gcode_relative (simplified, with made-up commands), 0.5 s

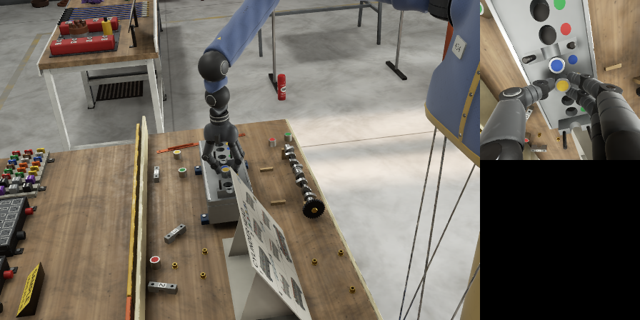R 723 -383 138, -1 0 -100, -93 37 1, 18, tips 0 -19 176, 15 22 178, -15 22 178. Base. Camera 873 1090 1081, -12 -84 -52, -98 17 -5

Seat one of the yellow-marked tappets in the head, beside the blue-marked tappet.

G91 G1 X0.5 Y0.1 Z-5.0 A0.0 B0.0 C0.0 S3.4
M100 (thumb) 0.0 -3.8 1.4
M100 (index) 0.0 3.1 1.4
M100 (middle) 0.0 2.3 1.5
